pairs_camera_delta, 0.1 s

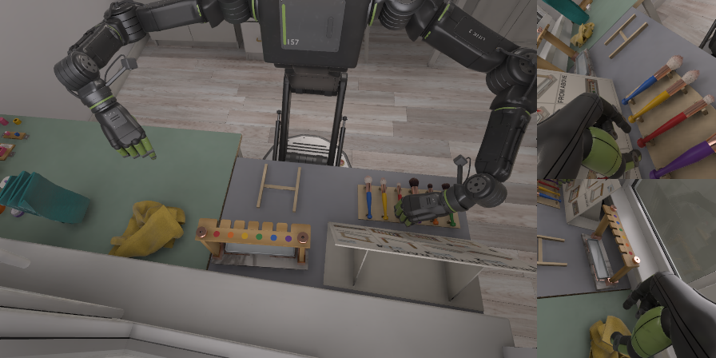R -314 -76 737, 9 49 87, 64 64 -43, 22, tips 15 21 124, 15 72 125, 7 44 74, -10 40 66, -21 39 60. L 405 108 834, 7 53 85, 99 8 -13, 15, tips 15 -26 124, 16 -67 125, 6 -43 74, -10 -40 66, -21 -39 59. Base. Camera 871, -8 -49 -87

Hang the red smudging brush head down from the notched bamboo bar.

R: position x=+0 y=+0 z=+0 grip=-1 thumb thumb_x=+0 thumb_y=+0 thumb_z=+0 index index_x=+0 index_y=+1 index_z=+0 middle middle_x=+0 middle_y=+0 middle_z=+0 ring ring_x=+0 ring_y=+0 ring_z=+0 little little_x=+0 little_y=+0 little_z=+0 | L: position x=+0 y=+2 z=+4 rotation rx=+0.0 ry=+0.0 rz=+0.0 grip=+1 thumb thumb_x=+0 thumb_y=+0 thumb_z=+1 index index_x=+0 index_y=+0 index_z=+0 middle middle_x=+0 middle_y=+0 middle_z=+0 ring ring_x=+0 ring_y=+0 ring_z=+0 little little_x=+0 little_y=+0 little_z=+0
